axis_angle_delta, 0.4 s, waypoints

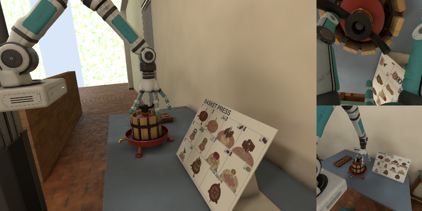R 573 26 214, -1 0 -100, 70 -71 0, 158, tips 0 -85 148, 113 -37 129, 53 73 146, -53 73 147, -109 -35 133. Base. Camera 425 -883 470, 19 95 -26, 97 -22 -7

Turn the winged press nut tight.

position: 0.0 -0.4 -0.1; rotation: 0.04 -0.15 -0.99 1.9; thumb: 0.0 -1.0 -0.4; index: 0.0 0.0 0.0; middle: 0.0 0.0 0.1; ring: 0.0 0.1 0.0; little: -0.4 -0.1 -0.4
base: 0.0 0.0 0.1
